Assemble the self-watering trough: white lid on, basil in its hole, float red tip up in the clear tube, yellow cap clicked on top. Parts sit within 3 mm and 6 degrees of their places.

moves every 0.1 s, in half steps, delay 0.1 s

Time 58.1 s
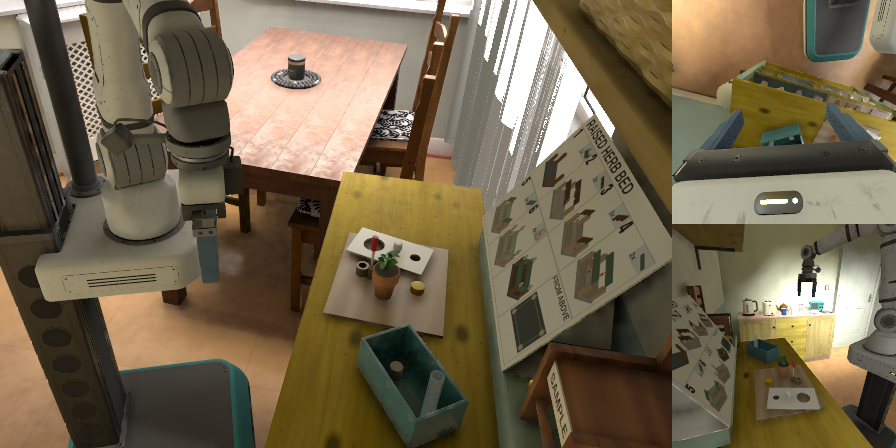C536 R470606382500600500477500597110e422526459

hold
R506502508498496501500
R513506521498488501497
R524510538494480502500
R536516550492472501495
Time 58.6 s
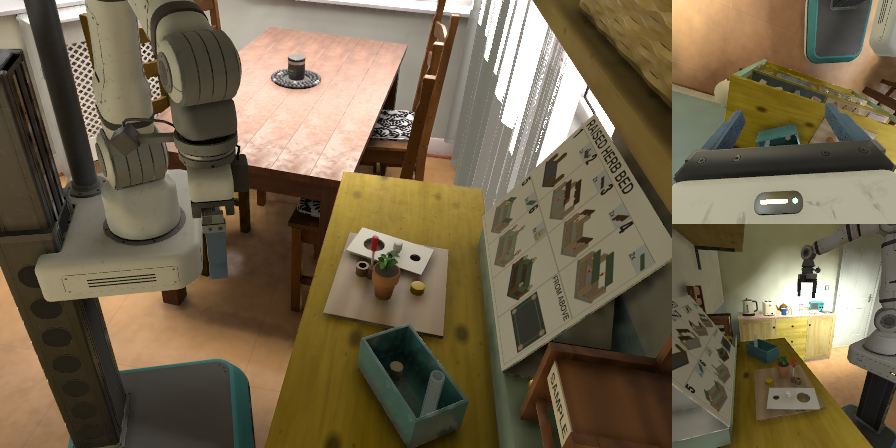C536 R472607385500600499471501596107e422526460

R543520562492466501500
R545520566490464502494
R545520566490464502500
R545518566490464502495
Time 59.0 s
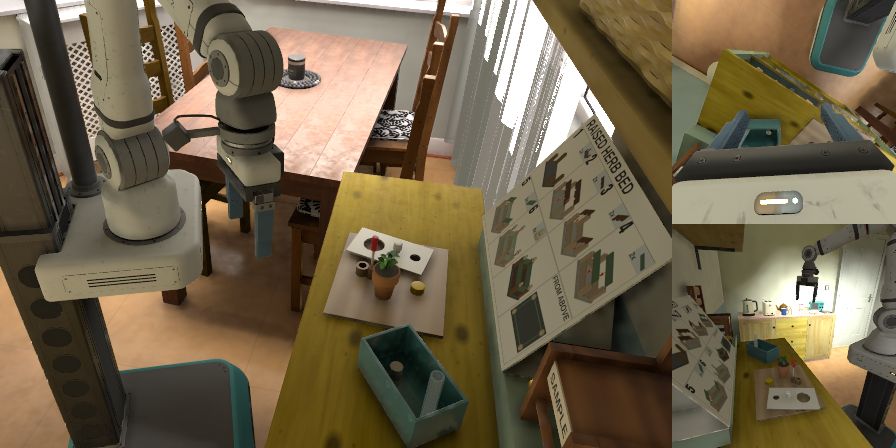C536 R482611398499600491448507585096e420525467

R544520564491464504500
R546520565493464503495
R546520565492464501500
R546520565490464502495
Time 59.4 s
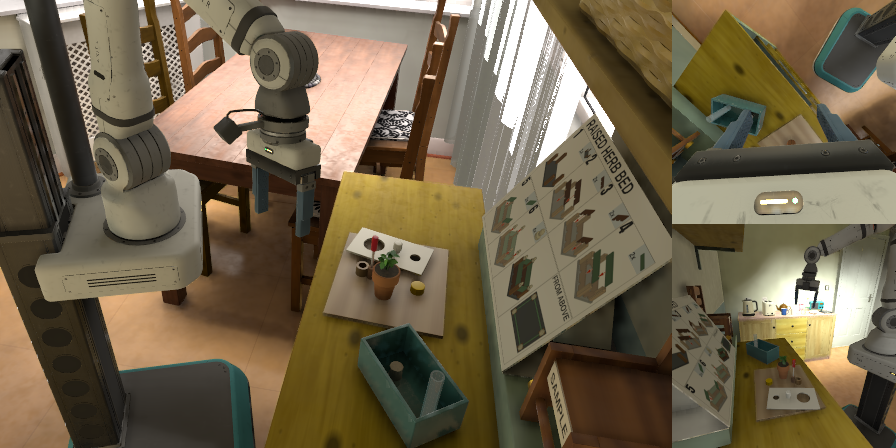C536 R492615413500599484427511567086e419525471

R545520566490464502500
R546520565492464501495
R546520565493464503500
R546518565493464503494
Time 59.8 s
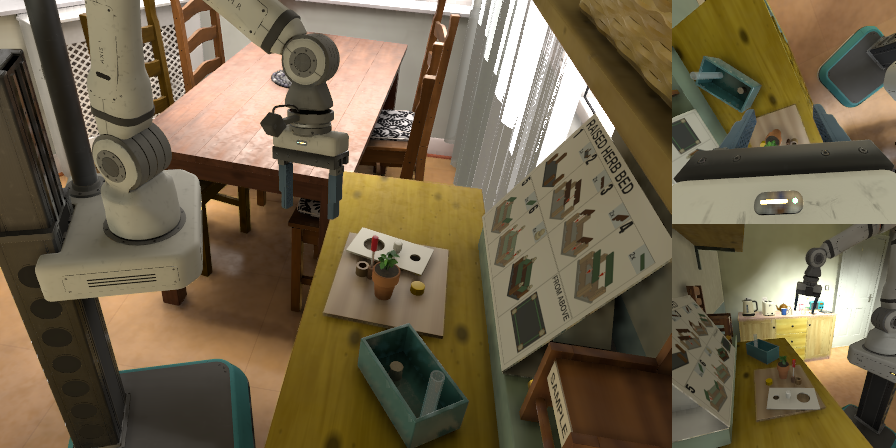C536 R501620427504597477411514543076e419525472

R547520567492464501500
R547520567492464501495
R546520565490464502500
R548520564490464502495
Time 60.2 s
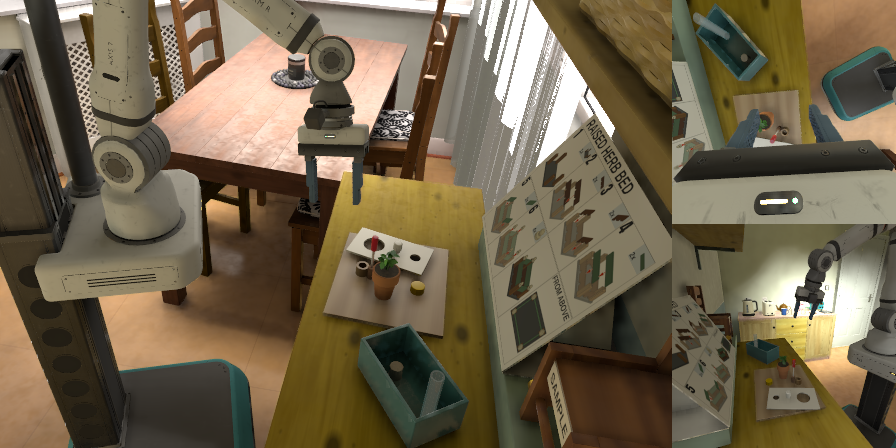C536 R512624442509595471402514516065e424525473

R547520567492464501500
R547518567492464501495
R547518567491464504500
R547520567491464504494
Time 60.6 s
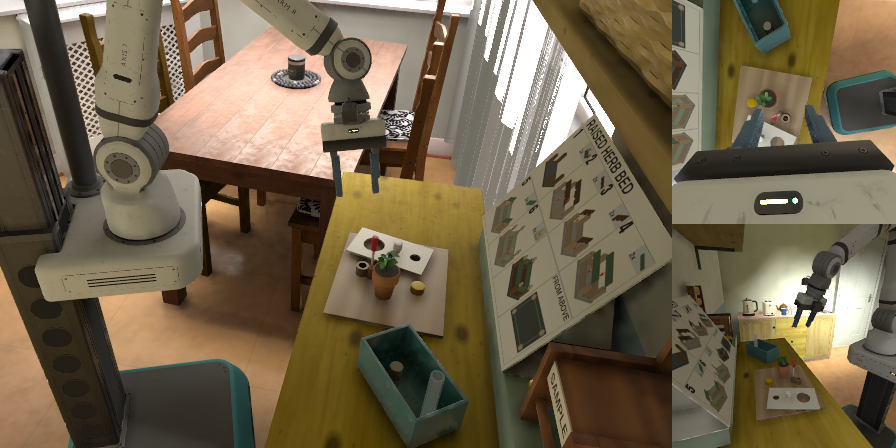C536 R522628457515593468401512488055e431526475

R547522567492464501500
R547522567492464501495
R546526565490464502500
R546534563490464502497
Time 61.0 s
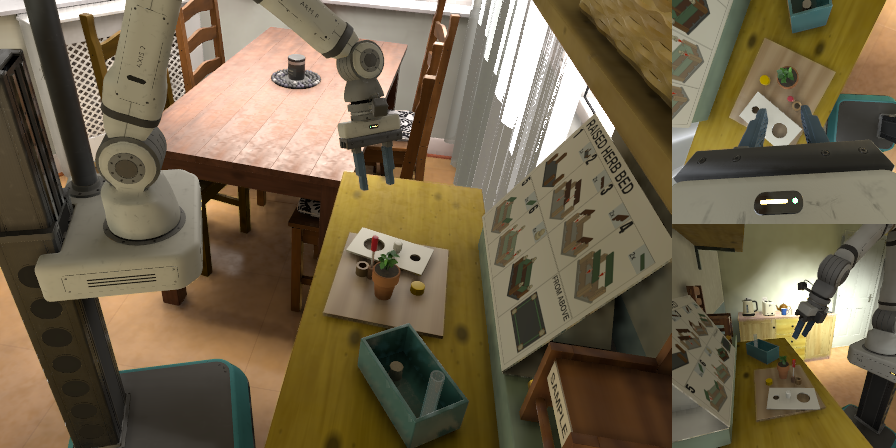C536 R532633472522591466408508461044e440529479

R543546556492464501500
R536556546493464503500
R529564533493466503500
R523570523492470501500
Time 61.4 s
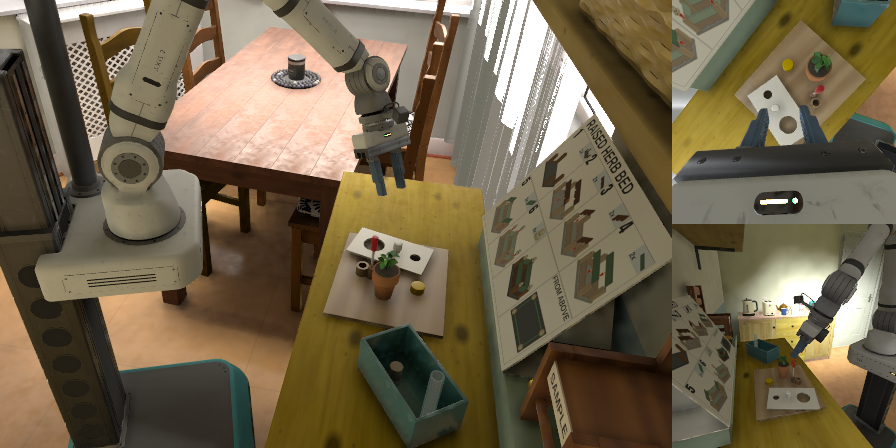C536 R541644483530590467422502437041e451533484

R514562512494478500500
R508546503
R503526501
hold
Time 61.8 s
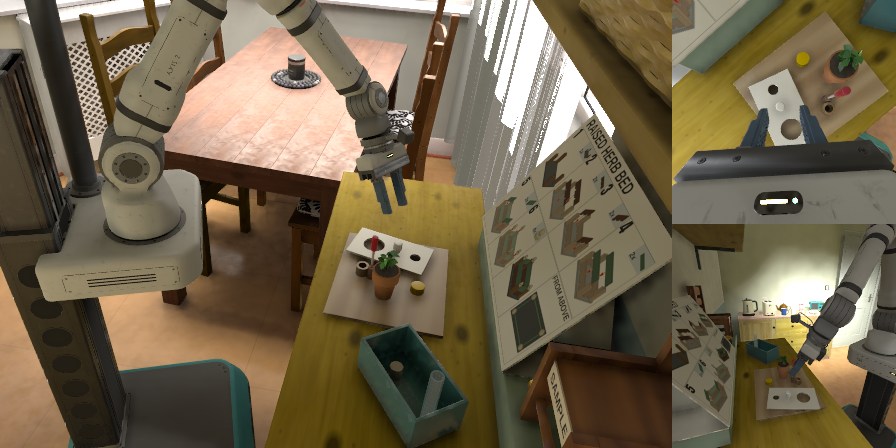C536 R544656485533589467431499428041e460538488

hold
hold
hold
hold
R504514500
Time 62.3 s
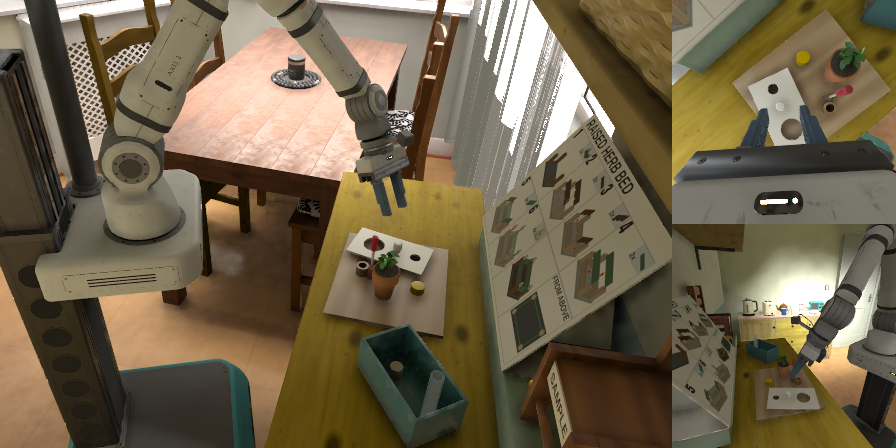C536 R544657485533589468431500428041e461538488

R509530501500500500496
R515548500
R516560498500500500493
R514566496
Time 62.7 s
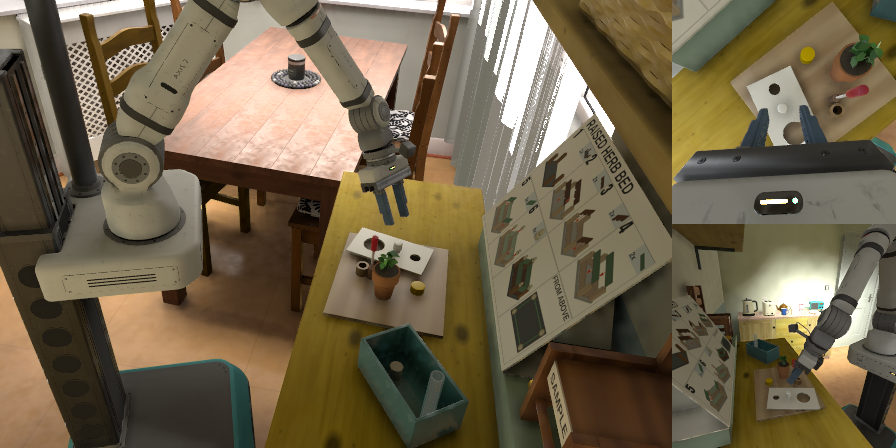C536 R546665485533589467431500428036e466541489

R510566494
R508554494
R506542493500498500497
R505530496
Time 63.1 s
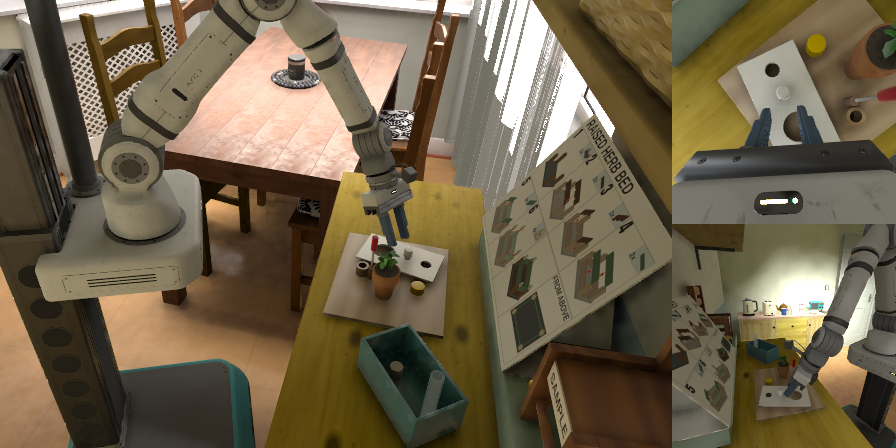C536 R549678484533589468431499428031e476549490

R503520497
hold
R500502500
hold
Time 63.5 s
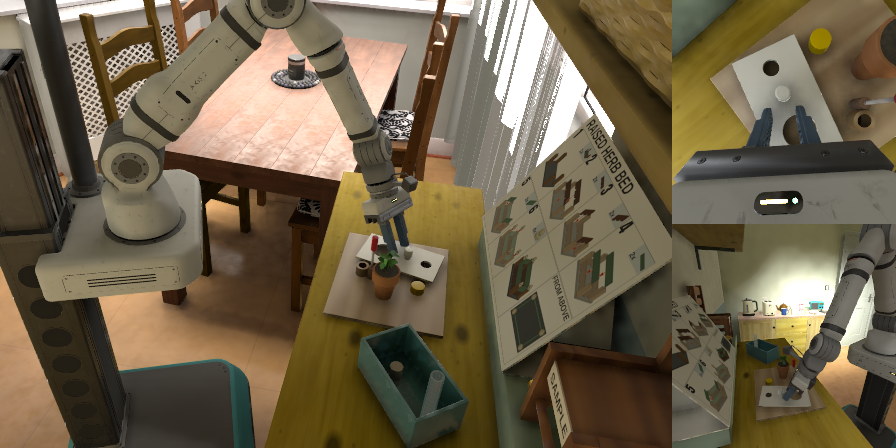C536 R549682484533589468431499427031e479552491

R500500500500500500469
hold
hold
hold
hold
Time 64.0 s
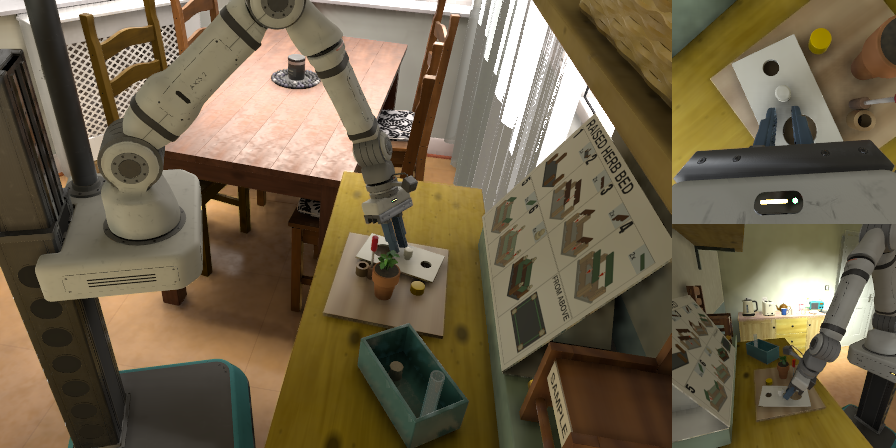C536 R549682484533589468431499428015e479552491

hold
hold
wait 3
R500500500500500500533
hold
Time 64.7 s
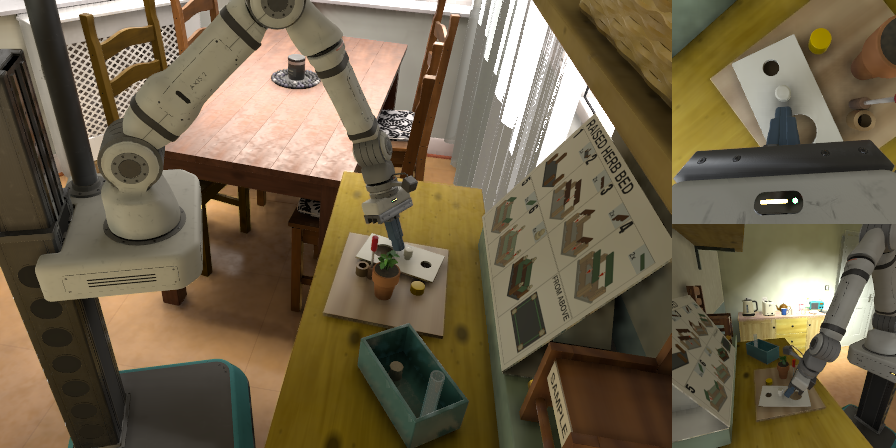C536 R549682484533589468431499428000e479552491

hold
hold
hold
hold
